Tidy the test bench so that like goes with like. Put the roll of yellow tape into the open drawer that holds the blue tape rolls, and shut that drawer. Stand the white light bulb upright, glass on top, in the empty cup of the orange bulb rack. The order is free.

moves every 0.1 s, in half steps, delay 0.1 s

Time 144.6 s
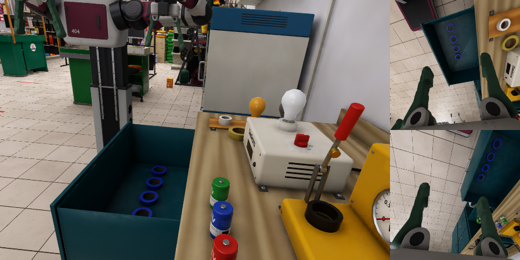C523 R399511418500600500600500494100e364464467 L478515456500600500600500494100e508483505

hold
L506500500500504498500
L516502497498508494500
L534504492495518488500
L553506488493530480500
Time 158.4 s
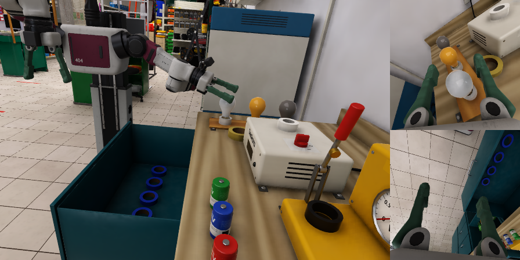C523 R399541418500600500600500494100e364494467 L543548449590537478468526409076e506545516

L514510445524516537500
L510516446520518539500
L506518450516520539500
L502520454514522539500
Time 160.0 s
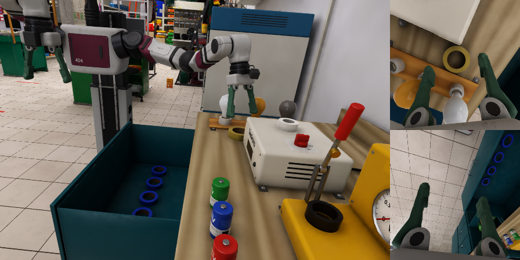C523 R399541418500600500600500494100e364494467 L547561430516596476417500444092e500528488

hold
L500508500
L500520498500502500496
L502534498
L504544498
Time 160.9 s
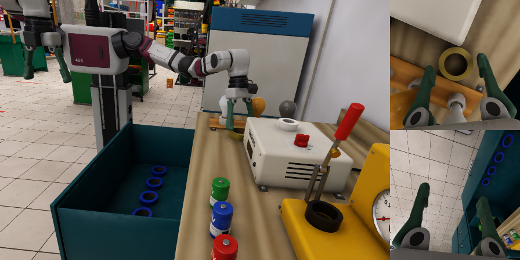C523 R399541418500600500600500494100e364494467 L548573429516596476417500444088e499534488

L500520500
L500512500
hold
hold
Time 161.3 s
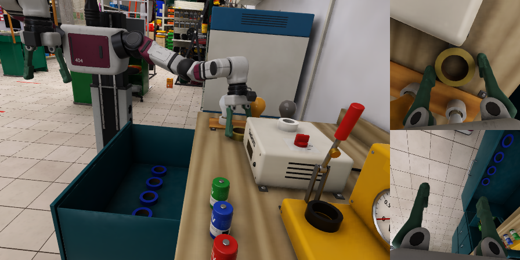C523 R399541418500600500600500494100e364494467 L548578429516596476417500444088e498536488

L500498500500500500474
hold
hold
hold
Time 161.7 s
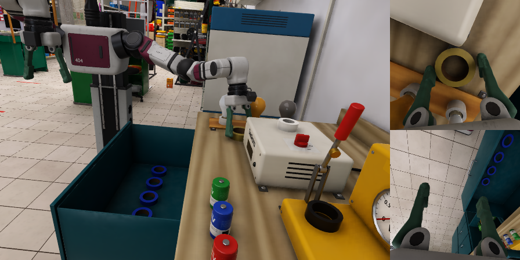C523 R399541418500600500600500494100e364494467 L548577429516596476417500444082e498536488

hold
hold
hold
hold
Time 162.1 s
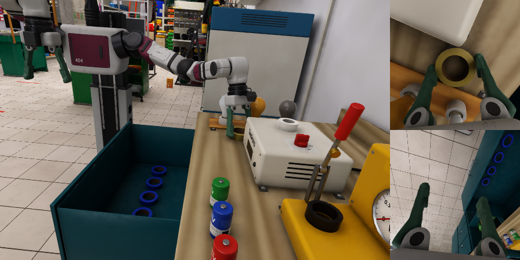C523 R399541418500600500600500494100e364494467 L548577429516596476417500444078e498536488

hold
hold
L496492502
L492482502
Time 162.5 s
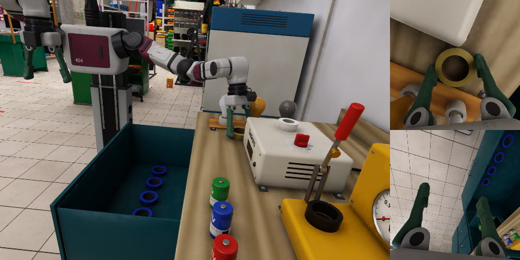C523 R399541418500600500600500494100e364494467 L547577429516596476417500444078e499536488

L480468501500498502500
L464460502502496504500
L440464495502494504500
L417474484502494506500
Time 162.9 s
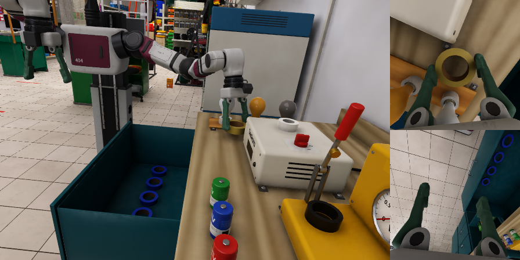C523 R399541418500600500600500494100e364494467 L539570428516596477419500442078e501535492

L407484470498494508500
L402492460494494508500
L400498456492496506500
L400500456490496504500
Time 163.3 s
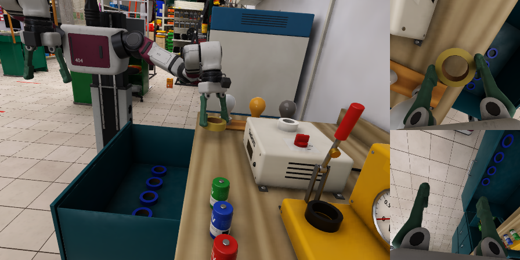C523 R399541418500600500600500494100e364494467 L519568421513596475421495439078e497541489

L400504458486494507500
L402512462486494507500
L407526470488492507500
L413542480490488504500
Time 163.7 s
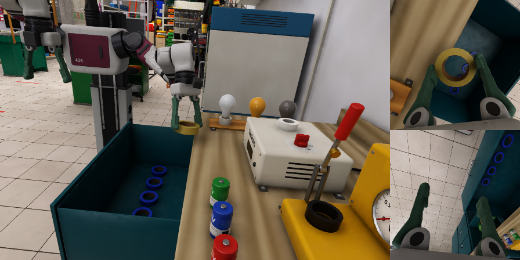C523 R399541418500600500600500494100e364494467 L497571413511594466425486435078e488551484

L432566493496486504500
L452584504502486502500
L473596513506486500500
L487600519508484498500
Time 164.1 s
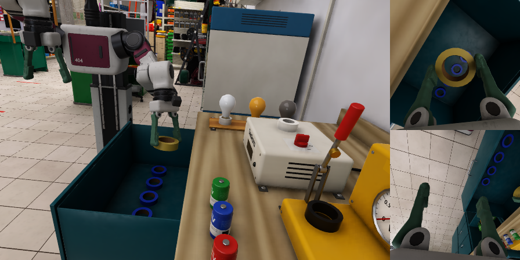C523 R398541418500600500600500494100e364494467 L486588413513594468433485428078e476565485

L497602524510484496500
L501600526510486494500
L501600528508488494500
L503600528508486494500
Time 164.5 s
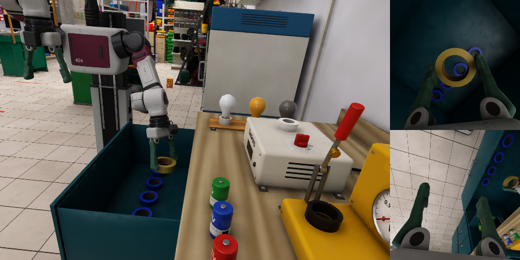C523 R399541418500600500600500494100e364494467 L486611418520595477441493420078e466575490

L511598528508486494500
L517596529506486496500
L523588527504486498500
L529576525504488498500
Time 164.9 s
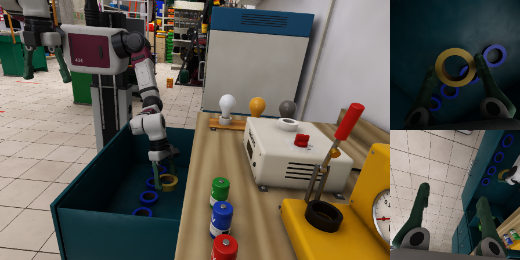C523 R399541418500600500600500494100e364494467 L489632424525596485450499413078e462578493

L521562515
L510550506500496500500
L504536502
L502524500
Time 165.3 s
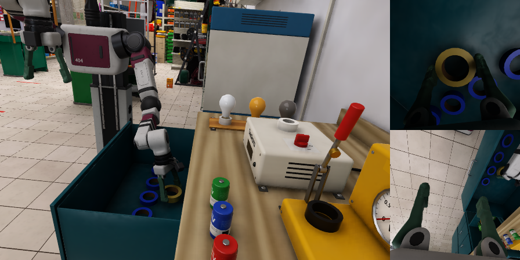C523 R399541418500600500600500494100e364494467 L492644427526596487454500411078e460578491

L500514498
L500508498
hold
hold
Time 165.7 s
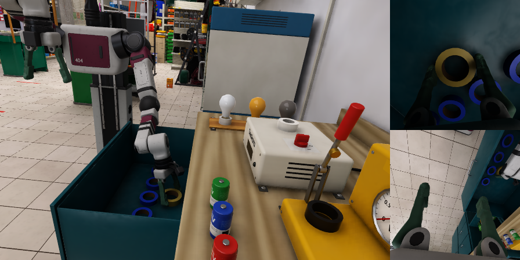C523 R399541418500600500600500494100e364494467 L492647426526596486454500411078e459578490

hold
hold
R494488496498502500500e487520489 L500500502500500500518
R486474493496504498500e479520483
R473460487496506496500e478498491 L500500500
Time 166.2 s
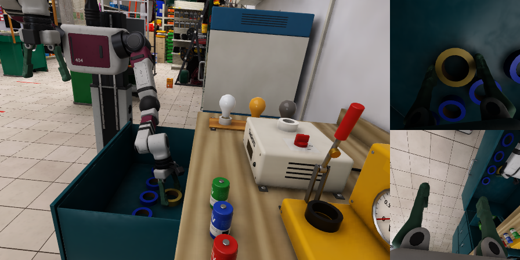C523 R397538417500600498600499492100e362496466 L492647427526596486454500411078e459578490

R469450485496506496500 L500498500
R475454489494504496500 L500490500
R482468495496504498500 L498480500
R490484496 L494466494500500502500
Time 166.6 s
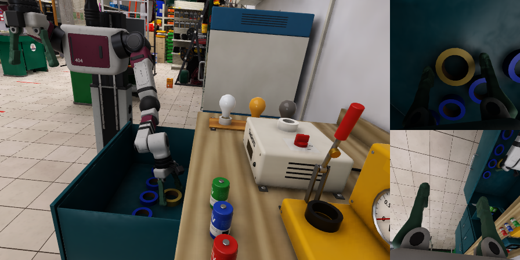C523 R392529415503600495599497489100e358492465 L492645426526596486453500411096e460578491

L485452485502498506500
L467444473503496512500
Re498508498 L450438462505496516460
L442432459507496518460
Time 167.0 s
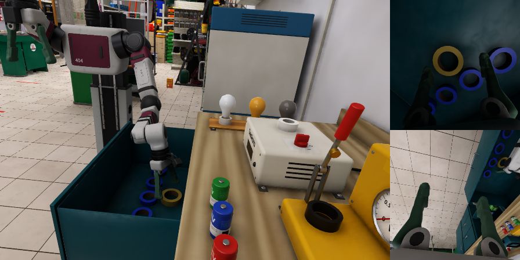C523 R392528415503600495599497488100e358491466 L485633421518598488455498410096e460575487

L438428459507496520460
L440426461505496520500
L440424461503496520460
L440426461503496522460
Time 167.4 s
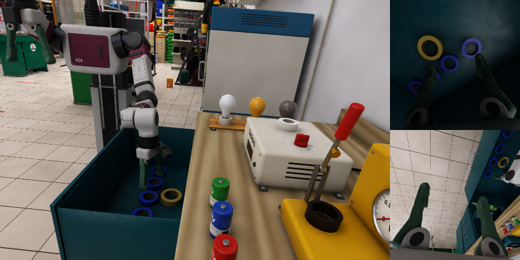C523 R392529414503600495599497488100e358490466 L472617412505600492459495409073e458568476

L438426461503494524460
L434430463503494524460
L432432463501496524460
L428432465501496526466
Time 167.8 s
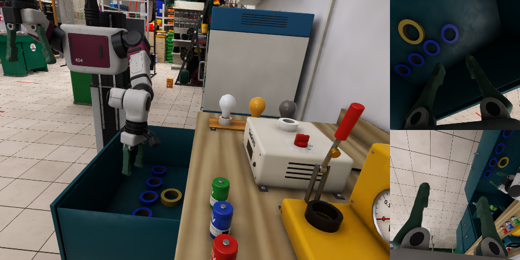C523 R392529414503600495599497488100e358490466 L458601404487599493464489407037e455558467

L425434469503496526500
L419440476503498524500
L413448482505498524500
L407464490507500522500
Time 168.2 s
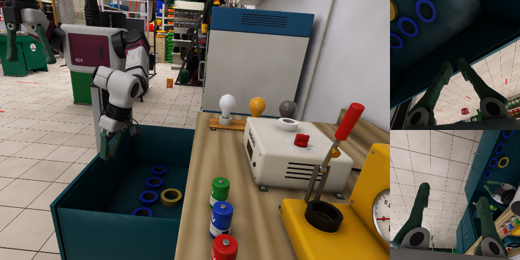C523 R392529414503600495599497488100e358490466 L440588398469595496468486406012e449548460

L408482500507504516500
L415512514508506506500
L425540525510508494500
L445562534507510482500
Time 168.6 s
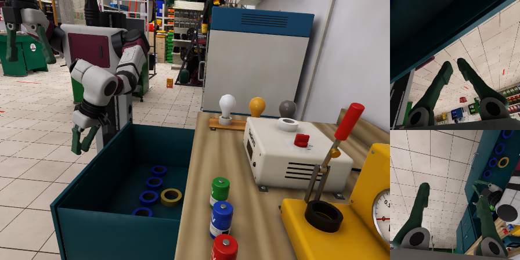C523 R392529414503600495599497488100e358490466 L421590401465594504465491407012e439548460

L466576540505512472500
L484576541502512464500
L498566538502514460500
L509550532502516456500
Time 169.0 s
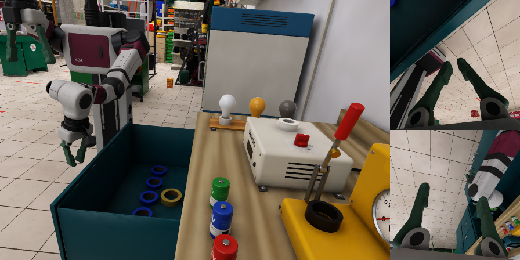C523 R391529414503600495599497488100e358490466 L416606409491599509455504411012e426556465

L515534523500516456500
L517518515500516458500
L518506507500516460500
L514498501499514470500
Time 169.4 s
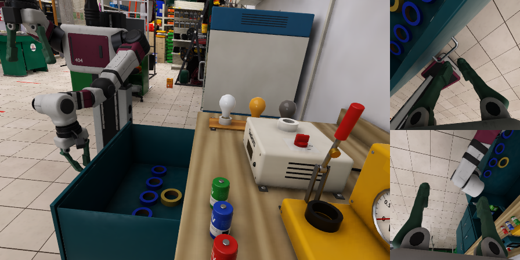C523 R391529414503600495599497488100e358490466 L420611413523597508448520417012e417556468

L510496502499508482500
L504498500500504492500
hold
hold
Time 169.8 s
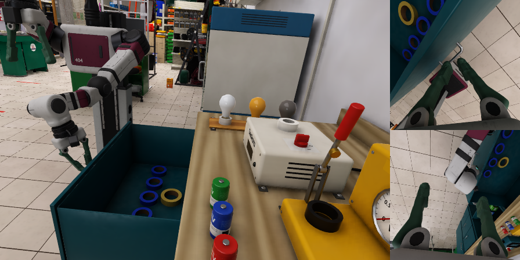C523 R392529414503600495599497488100e358490466 L421610413531595507447523419012e415556469

hold
L510500502500500498500
L522500501500500496500
L538500498500502492500
L556500495499504488500
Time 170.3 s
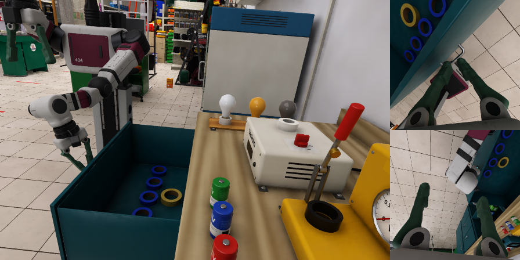C523 R391529414503600495599497488100e358490466 L424610413534594507447525419012e417557469

R500500500 L572500495499504484500
L590500494497504480500
L600498492497504480500
R504500500 L604498491499506480500
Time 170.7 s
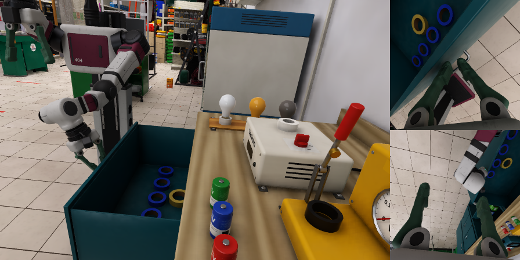C523 R391529414503600495599496488100e358490466 L440611412545589504448530420012e423561469

L606498493499506478500
L606498493497506480500
L604498493497508480500
Re496510498 L602498491497508480500
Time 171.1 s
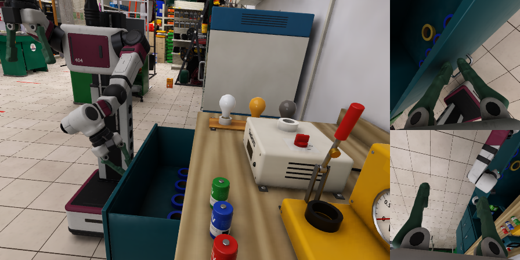C523 R391529414503600495599497488100e359490466 L463610410558582501449537422011e433564470

L600498492497508482500
L600498494497510484500
L598498494495510484500
L596500494495510484500
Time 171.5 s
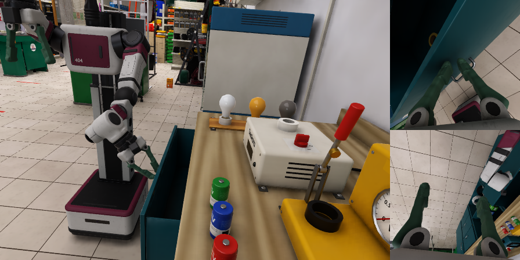C523 R391529414503600495599497488100e358490466 L485610409568573495449542425011e443566471

L588500494497510486500
R502500500 L576500495497510488500
L560500495496508490500
Re498508498 L546500496498506494500
